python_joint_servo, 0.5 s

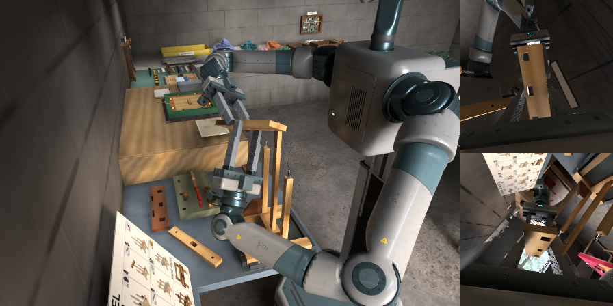R joints 84 45 -79 122 -57 31 -66, 495 40 409, -6 95 -31, -84 -21 -50, 57. L joints 48 35 -68 96 21 81 18, 483 83 411, -35 -48 80, 84 21 50, 58. Torso joints 794. Base. Camera 704 771 759, -21 -84 -50, -97 26 -3
right.servo_j([1.471, 0.787, -1.375, 2.125, -0.996, 0.545, -1.153])
right.gripper.move(0.057)
left.servo_j([0.839, 0.619, -1.186, 1.670, 0.371, 1.410, 0.317])
left.gripper.move(0.058)
torso.move(0.794)
base.move(0.000, 0.000, 0.000)

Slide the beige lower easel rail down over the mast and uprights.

right.gripper.move(0.047)
left.servo_j([0.839, 0.620, -1.186, 1.671, 0.371, 1.410, 0.318])
left.gripper.move(0.082)
